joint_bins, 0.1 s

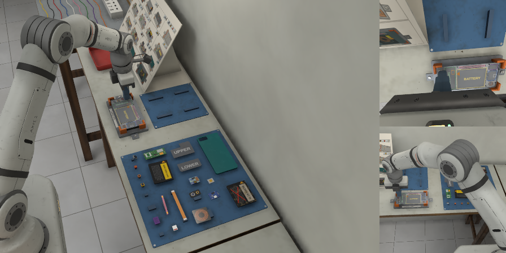R joints -50 46 82 0 52 48, 463 480 36, 0 -1 -100, 3 -100 1, 0. Torso joints 439. Camera 291 -598 965, 26 66 -71, 94 -35 2

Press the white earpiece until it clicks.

130 122 136 128 126 126 0 128
